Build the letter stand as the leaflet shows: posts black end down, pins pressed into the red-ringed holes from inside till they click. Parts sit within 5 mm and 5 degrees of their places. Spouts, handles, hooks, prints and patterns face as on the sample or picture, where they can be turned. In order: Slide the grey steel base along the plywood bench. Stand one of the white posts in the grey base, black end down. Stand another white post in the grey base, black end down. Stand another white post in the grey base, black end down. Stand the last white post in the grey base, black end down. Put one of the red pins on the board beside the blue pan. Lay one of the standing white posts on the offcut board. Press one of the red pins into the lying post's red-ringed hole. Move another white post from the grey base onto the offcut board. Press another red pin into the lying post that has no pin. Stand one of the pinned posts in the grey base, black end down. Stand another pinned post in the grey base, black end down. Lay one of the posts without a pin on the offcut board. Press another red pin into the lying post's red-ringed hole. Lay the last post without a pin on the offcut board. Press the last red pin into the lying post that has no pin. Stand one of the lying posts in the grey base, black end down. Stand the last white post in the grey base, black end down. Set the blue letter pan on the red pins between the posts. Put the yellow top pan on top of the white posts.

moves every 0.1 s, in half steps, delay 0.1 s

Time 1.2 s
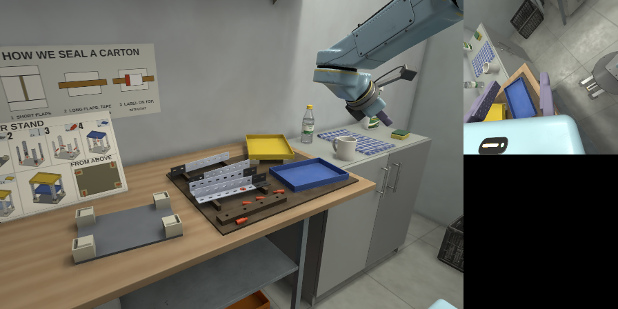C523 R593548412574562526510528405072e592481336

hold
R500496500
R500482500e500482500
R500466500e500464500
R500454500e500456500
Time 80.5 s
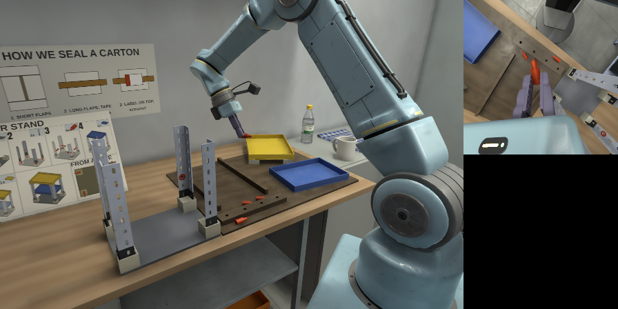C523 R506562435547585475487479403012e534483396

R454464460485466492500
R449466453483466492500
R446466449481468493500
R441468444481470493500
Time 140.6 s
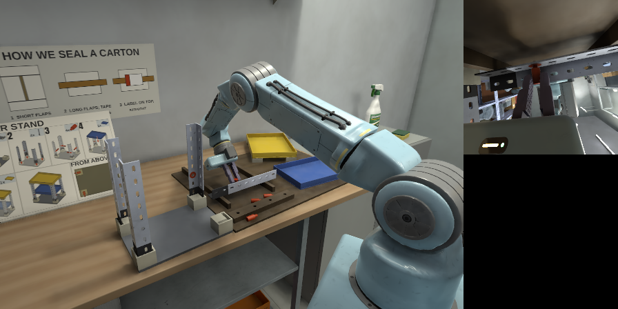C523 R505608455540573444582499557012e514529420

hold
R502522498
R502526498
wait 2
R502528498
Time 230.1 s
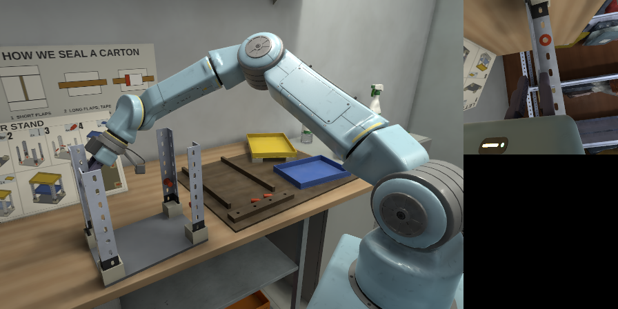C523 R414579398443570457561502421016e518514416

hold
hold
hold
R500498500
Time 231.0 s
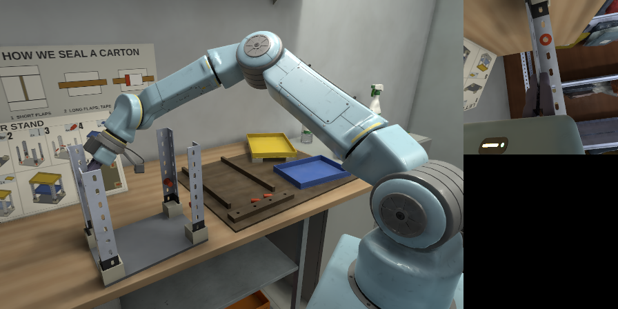C523 R413579398444571458561502421002e518514415

hold
hold
hold
R505488495501496504500
R509480495503494506500
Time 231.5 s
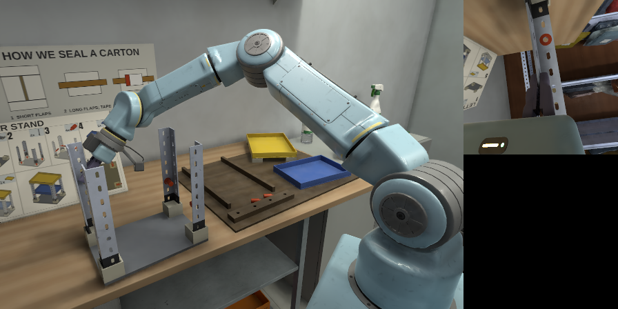C523 R413577398443571459561502421002e518513414

R503480506496502499500
R495486519489508492500
R501490506498500498500
R514486484509490509500
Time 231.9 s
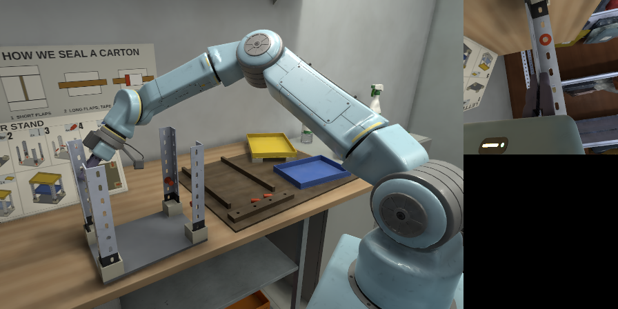C523 R413576399444571457559499420002e518513415

R509484493503496504500
R494490517489508492500
R499494510495502497500
R514486486509492509500
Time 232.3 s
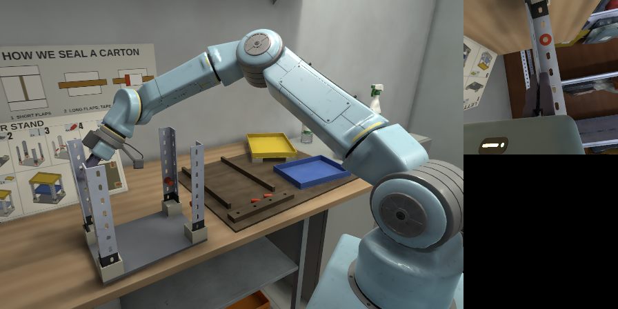C523 R413576399444571457560499420002e518513414

R509484493502496502500
R494492517486508490500
R501494510495502497500
R514486486511490508500
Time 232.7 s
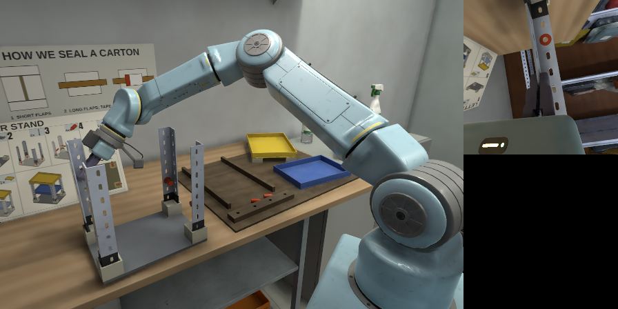C523 R413576399444571457560500420002e518513415

R509484491503496504500
R494492517487508492500
R501492510495502497500
R514484486509492509500
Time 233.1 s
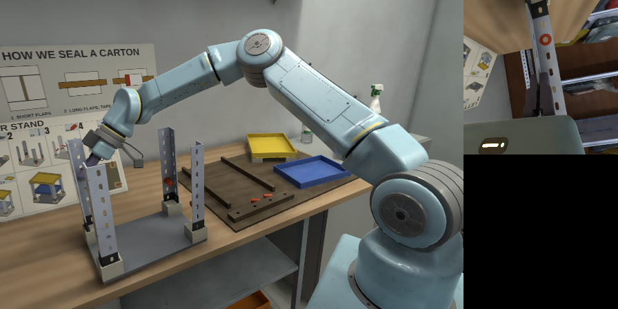C523 R413576399444571457560499420002e518513414

R509484491502496502500
R494492517489508492500
R501492510496502499500
R514484486509492509500
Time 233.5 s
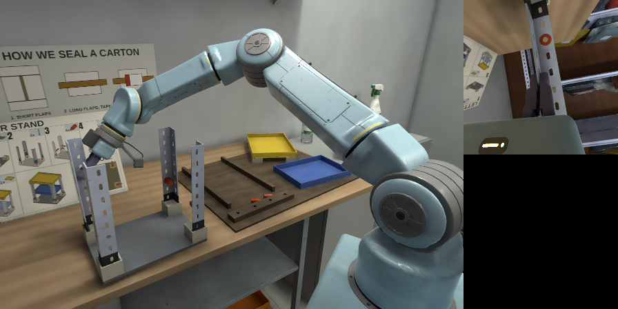C523 R413576399444571457560499420002e518512414

R507484491502496502500
R492492517489508492500
R500492512493502497500
R512482486507492507500
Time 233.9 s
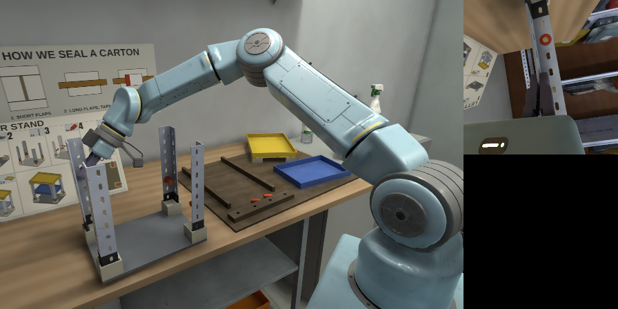C523 R412575399444571457559499420002e518512414

R512482484507494505500
R503490504498500498500
hold
hold
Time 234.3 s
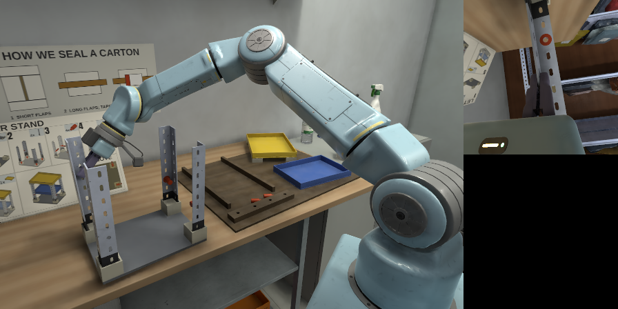C523 R413574398443571458561502421002e519511414

hold
hold
R505490503498500498500
hold
